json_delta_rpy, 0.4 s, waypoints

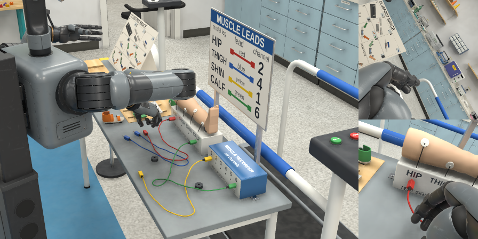R 503 85 57, 16 27 -95, 87 -50 0, 28, tips 17 24 123, 26 70 125, 6 69 124, -13 41 66. L 441 330 390, 60 -80 -2, -78 -59 21, 96, tips 17 13 122, 29 -106 123, 6 -107 125, -18 -107 121. Base. Camera -548 -1249 941, 60 66 -46, 74 -67 0

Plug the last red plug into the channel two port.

{"right": {"position": {"x": -1.4, "y": 0.6, "z": -9.5}, "rotation": {"roll": -7.6, "pitch": 0.2, "yaw": 9.5}, "thumb": {"thumb_x": 0.1, "thumb_y": -0.3, "thumb_z": 0.0}, "index": {"index_x": -0.2, "index_y": -0.3, "index_z": 0.0}, "middle": {"middle_x": 0.0, "middle_y": -0.5, "middle_z": 0.0}, "ring": {"ring_x": -0.2, "ring_y": 0.1, "ring_z": -0.5}}, "left": {"position": {"x": 0.1, "y": 0.1, "z": -0.2}}}
